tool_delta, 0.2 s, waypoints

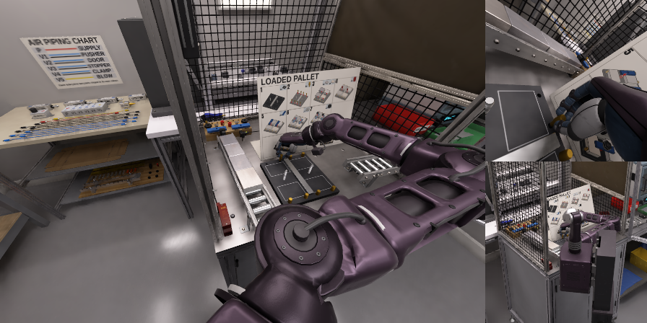R 148 399 462, -16 98 10, -83 -19 53, 5, tips 13 30 104, 20 48 105, 5 47 105, -8 36 48, -18 35 44. Base. Head -60 43. Camera 448, 0 68 73, 100 0 0

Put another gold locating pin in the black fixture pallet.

R500500500500500500495t500505499i499497500m500497499r500500500l500499501 B500500500
